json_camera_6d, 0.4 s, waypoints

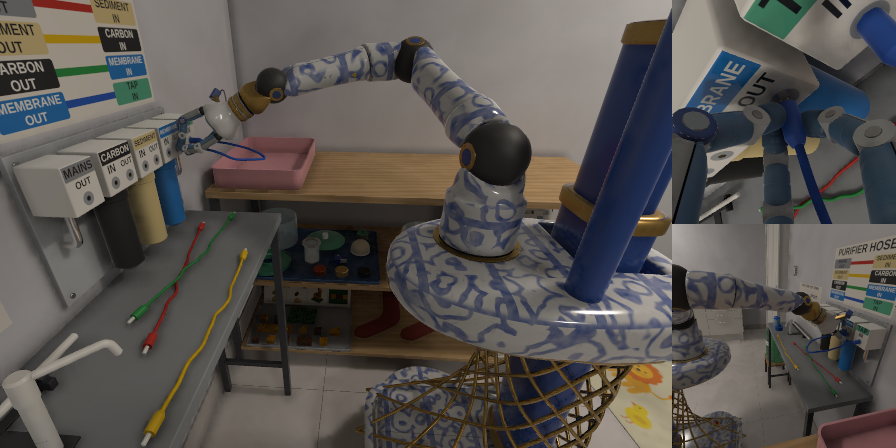R -355 -183 810, -86 49 17, 50 69 52, 6, tips 0 -7 142, 4 17 144, -8 -3 144. Base. Camera 1226, 1 -89 -46
{"arm": {"position": [-0.355, -0.183, 0.810], "rotation": [-0.142, -0.529, 0.837, 0.498, 0.693, 0.522], "gripper": 0.006, "thumb": [0.000, -0.007, 0.142], "index": [0.004, 0.017, 0.144], "middle": [-0.008, -0.003, 0.144]}, "base": [0.000, 0.000, 0.000]}

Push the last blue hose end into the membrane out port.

{"arm": {"position": [-0.353, -0.180, 0.812], "rotation": [-0.140, -0.527, 0.838, 0.503, 0.691, 0.519], "gripper": 0.016, "thumb": [0.000, 0.008, 0.133], "index": [-0.016, -0.009, 0.124], "middle": [0.020, -0.012, 0.123]}, "base": [0.000, 0.000, 0.000]}
